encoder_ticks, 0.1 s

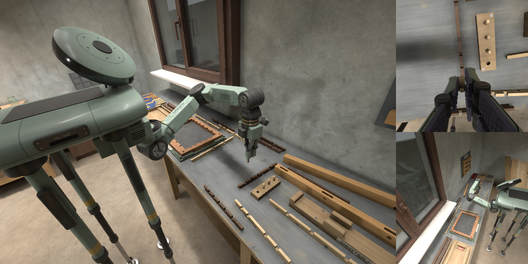R joints -16 111 73 107 65 99 -89, 550 -298 175, 1 -1 -100, -13 -99 1, 9. Torso joints 563. Base. Camera 89 -717 672, 41 75 -52, 84 -54 -12
1867,3314,2879,3262,2786,3171,1040,9,563,0,0,2048

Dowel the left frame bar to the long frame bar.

1759,3279,2834,3324,2787,3201,1158,0,563,0,0,2048
